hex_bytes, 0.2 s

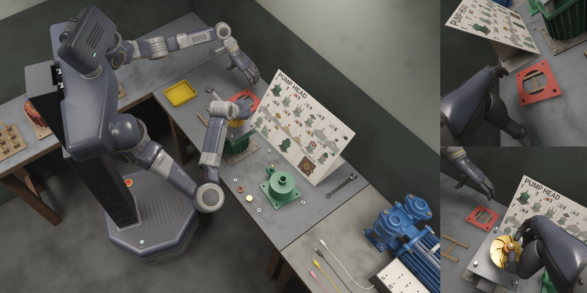R 21 1234 893, -15 97 20, 80 0 60, 12, tips 17 28 106, 17 65 108, 7 44 64, -10 42 57, -22 41 52. L 51 1355 1200, 1 100 1, -74 0 67, 96, tips 15 26 114, 21 -122 112, 4 -127 110, -13 -129 106, -30 -123 85. Base. Camera 1466, -3 86 52, 100 3 0

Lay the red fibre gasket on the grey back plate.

7177707507D67DE904DBE80080080080080080080080482C8017FC8248057FC82A8D469D98680C80B92C0008008567CD8007D97ED8007EF7FF8008008007FF80180E800800800
